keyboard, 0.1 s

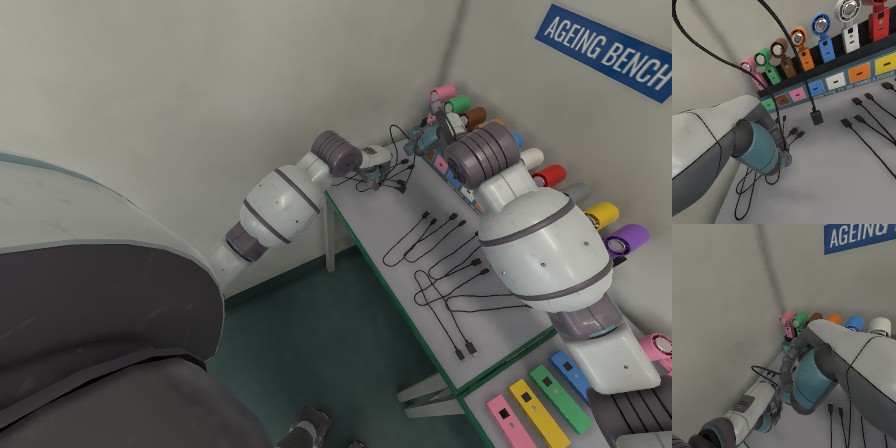R 181 460 548, -52 71 48, 68 0 73, 0, tips 25 47 134, 30 62 135, 9 56 79. L 126 648 593, 17 98 8, -64 17 -75, 0, tips 21 -48 153, 25 -69 155, 9 -54 81. Base. Camera 743, 0 82 57, 100 0 0

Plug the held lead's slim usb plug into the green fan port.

R> d11 f10 s6 L> d4 r6 w7 i4 e5 j4
